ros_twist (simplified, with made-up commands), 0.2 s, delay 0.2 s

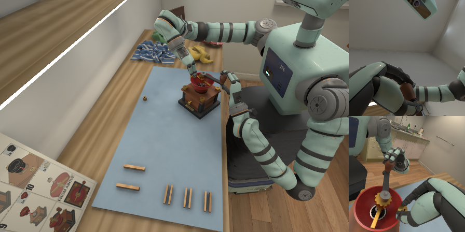R 469 -9 193, -35 -7 -94, -24 97 2, 5, tips 13 27 104, 13 51 106, 5 38 52. L 361 48 202, 30 -95 -8, -7 6 -100, 35, tips 12 -13 105, 20 -58 105, 5 -63 106. Camera 598 555 594, -6 -65 -76, -100 9 0

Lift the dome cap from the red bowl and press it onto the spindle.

right_twist: {linear: {x: 0.000, y: 0.000, z: 0.000}, angular: {x: 0.00, y: 0.00, z: 0.00}}
right_gripper: {position: 0.000}
right_thumb: {thumb_x: 0.000, thumb_y: 0.000, thumb_z: 0.000}
right_index: {index_x: 0.000, index_y: 0.000, index_z: 0.000}
right_middle: {middle_x: 0.000, middle_y: 0.000, middle_z: 0.000}
left_twist: {linear: {x: 0.000, y: 0.000, z: 0.000}, angular: {x: 0.00, y: 0.00, z: 0.00}}
left_gripper: {position: 0.020}
left_thumb: {thumb_x: 0.000, thumb_y: 0.000, thumb_z: 0.000}
left_index: {index_x: 0.000, index_y: 0.000, index_z: 0.000}
left_middle: {middle_x: 0.000, middle_y: 0.000, middle_z: 0.000}
